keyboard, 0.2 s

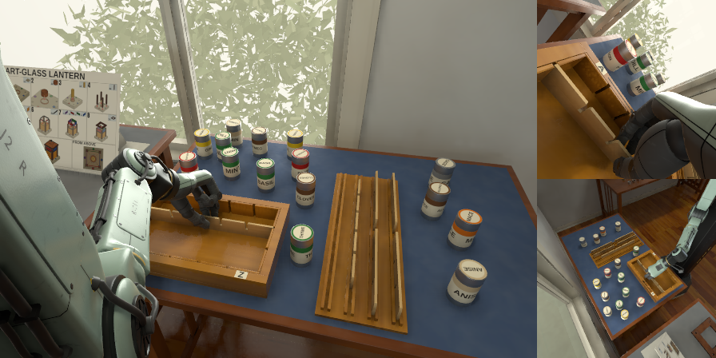R -164 573 594, 35 94 -5, 22 -3 98, 14, tips 19 39 149, 31 72 150, 9 73 150, -14 48 76. Base. Camera 622, -2 61 79, 100 3 0

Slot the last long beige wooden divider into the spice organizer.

> d1 r18 s1 q1 ring 0 0 2
